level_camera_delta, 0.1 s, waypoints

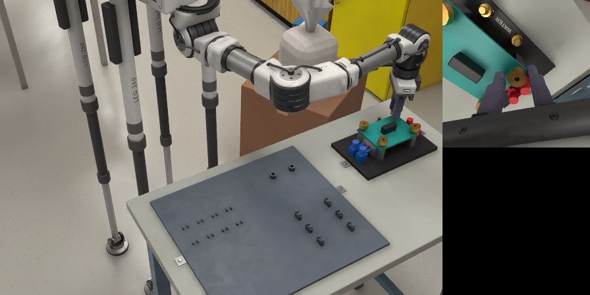R 481 956 1235, 0 100 0, 8 0 100, 33. Base. Camera 1038, 0 66 75, 100 0 0

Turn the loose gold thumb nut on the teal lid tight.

R500500500500454500482 B500500500
